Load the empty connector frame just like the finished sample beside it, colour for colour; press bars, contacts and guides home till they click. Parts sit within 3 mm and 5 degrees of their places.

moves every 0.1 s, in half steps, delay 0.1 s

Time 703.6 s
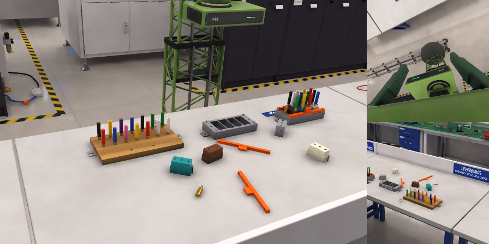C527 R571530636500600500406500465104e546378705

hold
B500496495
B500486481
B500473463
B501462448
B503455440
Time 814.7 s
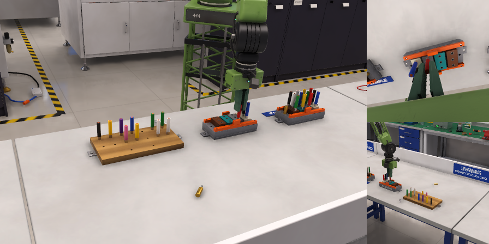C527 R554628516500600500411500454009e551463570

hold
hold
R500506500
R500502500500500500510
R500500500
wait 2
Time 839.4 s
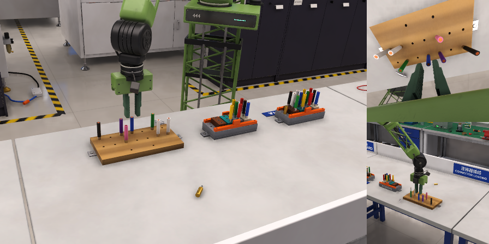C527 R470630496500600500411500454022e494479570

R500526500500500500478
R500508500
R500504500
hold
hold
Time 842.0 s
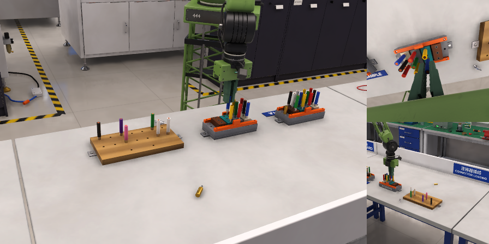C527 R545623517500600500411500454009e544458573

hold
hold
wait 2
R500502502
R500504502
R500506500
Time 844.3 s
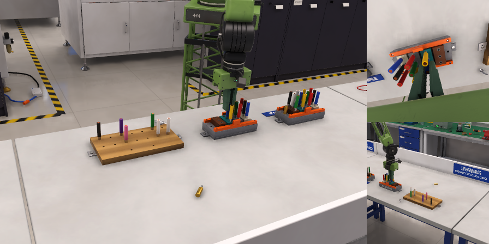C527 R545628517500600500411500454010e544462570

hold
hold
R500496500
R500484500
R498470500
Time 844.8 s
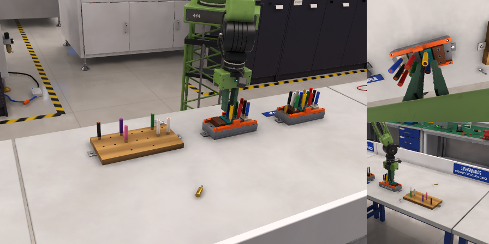C527 R545627517500600500411499454019e544461571

R488460495
R473460488500500500503
R442474477
R413490467
R392502459
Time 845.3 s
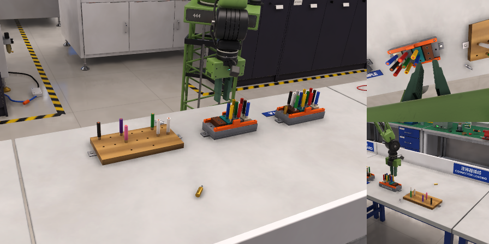C527 R535619513500600499411499454022e540457574

R382502453
R380502454
R386508455
R409524463500500500500
R434544473
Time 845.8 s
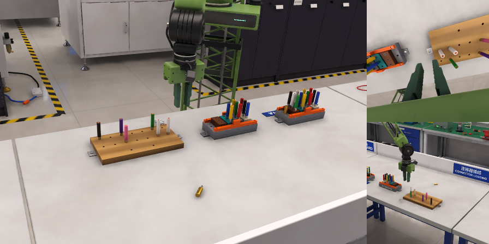C527 R504620501500600500411500454022e519465571

R465562485
R488566495
R500548500
R500526500500500500478
R500510500
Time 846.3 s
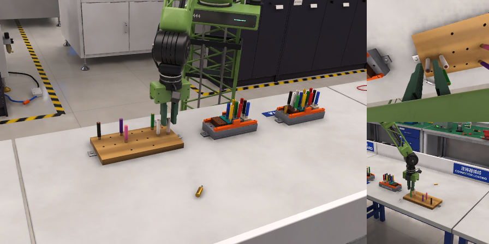C527 R498635498500600500411500454022e511478565

hold
hold
hold
hold
hold
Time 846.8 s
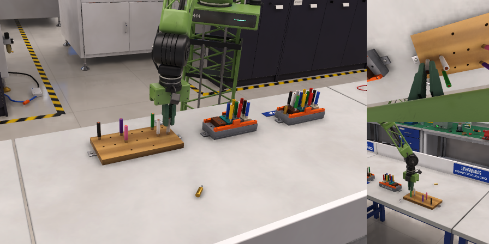C527 R497635498500600500411500454009e511479565

R500484500
R504464502
R517436507
R536422517
R565440533
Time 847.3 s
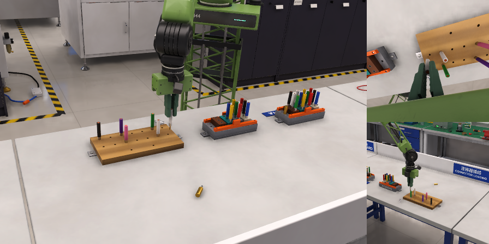C527 R501623500500600500411500454009e515468570

R592470545
R611492553
R617498559
R613500557
R605504552
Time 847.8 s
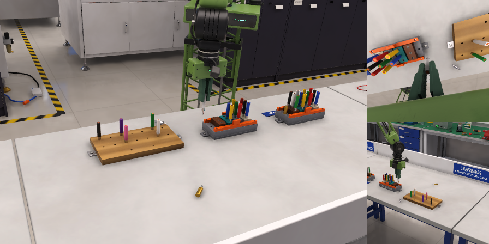C527 R530619514500600500411500454009e534457574

R579510540
R550516526
R523520510
R508516503
hold
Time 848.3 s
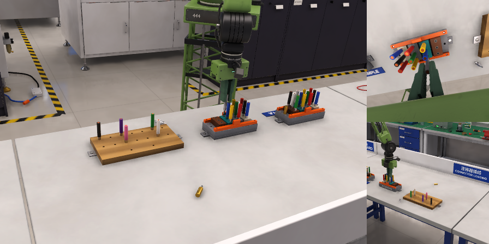C527 R543623521500600500411500454009e543456574

hold
hold
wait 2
R500502500
R500504500
R500508500
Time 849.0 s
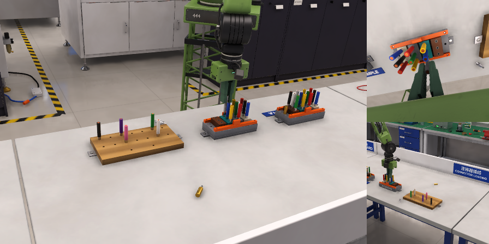C527 R543624521500600500411500454009e543458573

R500508500
R500510500
R500510500
R500512500
R500510500
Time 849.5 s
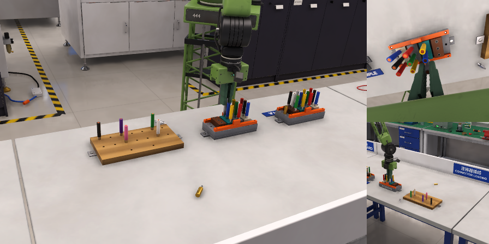C527 R543626521500600500411500454009e543459572

R500510500
R500512500
R500514500
R500514500
R500516500
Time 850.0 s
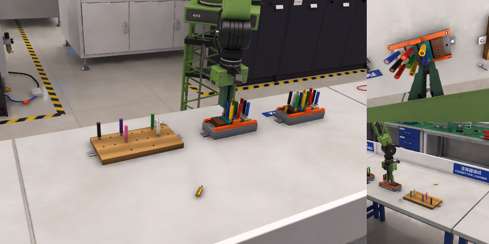C527 R543628521500600500411500454009e543461571

R500516500
R500514500
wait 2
R500508500
R500502500500500500510
R500500500
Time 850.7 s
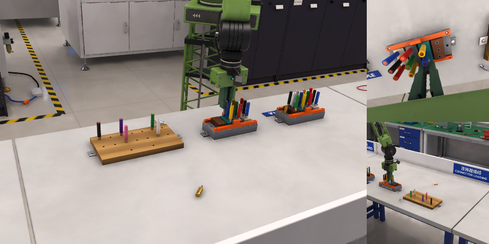C527 R543628521500600500411500454009e543461571

hold
hold
R500498500
R500486500
R498472500
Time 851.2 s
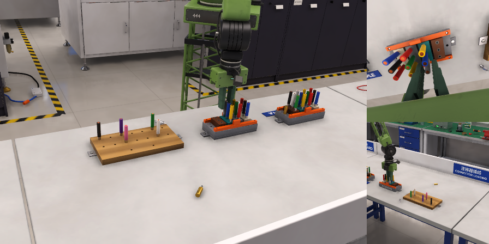C527 R543628521500600500411500454019e543461571

R490460497
R475458494500500500503
R449472486
R420490478
R395502470
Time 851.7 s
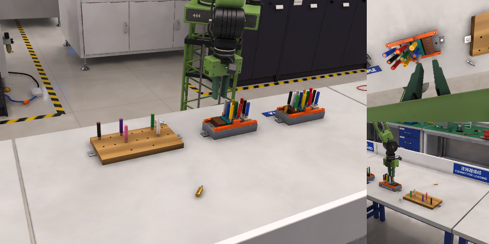C527 R534619518500600500411500454022e538455575

R383500467
R379500466
R379500464
R381504466
R391510471
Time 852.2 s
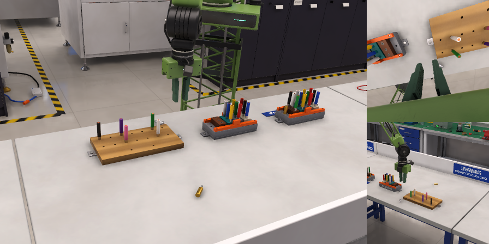C527 R502619509501600500411501454022e517460574

R416528477
R442546483
R469562490
R488562497
R498544500
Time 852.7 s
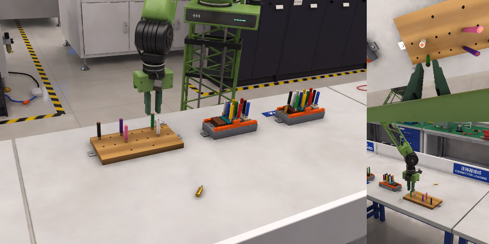C527 R485632504500600500411501454022e502475569

R502524500500500502478
R502510500
hold
hold
hold
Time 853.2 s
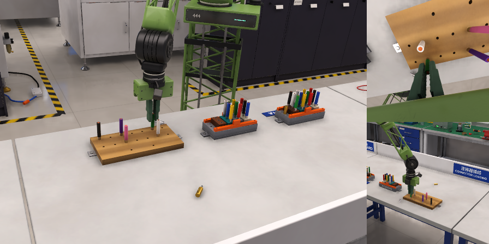C527 R485635504500600500411500454009e502477568

R500484500
R502466500
R516442501
R534432503
R567450507
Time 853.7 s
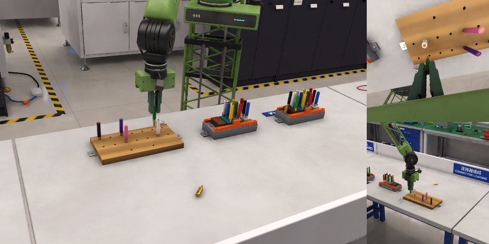C527 R487626504500600500411500454009e504472570

R597478508
R619496508
R627498512
R629500512
R625500508
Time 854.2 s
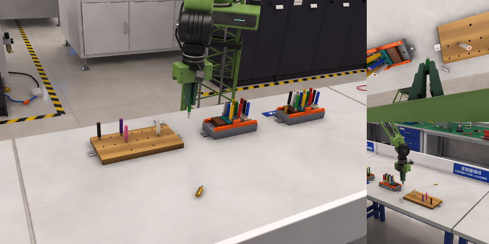C527 R520621507499600500411499454009e527462571

R607500509
R583500507
R550506504
R524510502
R508510501
